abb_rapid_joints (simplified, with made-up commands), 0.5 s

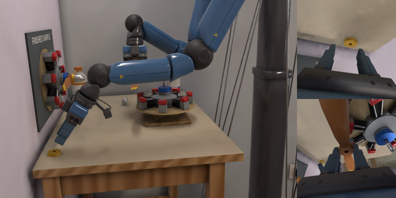R joints -20 8 114 23 -110 -55, 444 1 171, 4 40 -91, -100 9 -1, 34. L joints 8 24 66 4 -53 -6, 702 290 52, 59 3 -81, -5 100 0, 54. Torso joints 838. Base. Camera 525 1234 396, -10 -96 -25, -99 11 -4
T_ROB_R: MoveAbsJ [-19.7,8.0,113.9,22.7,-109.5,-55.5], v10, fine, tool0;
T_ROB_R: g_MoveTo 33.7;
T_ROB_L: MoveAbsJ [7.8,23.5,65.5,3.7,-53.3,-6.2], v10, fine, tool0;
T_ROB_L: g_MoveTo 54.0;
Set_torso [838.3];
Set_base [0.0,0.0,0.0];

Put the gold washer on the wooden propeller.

T_ROB_R: MoveAbsJ [-30.4,-0.7,129.3,22.6,-113.9,-47.5], v300, fine, tool0;
T_ROB_R: g_MoveTo 23.7;
T_ROB_L: MoveAbsJ [8.9,28.0,55.4,4.9,-47.6,-8.2], v100, fine, tool0;
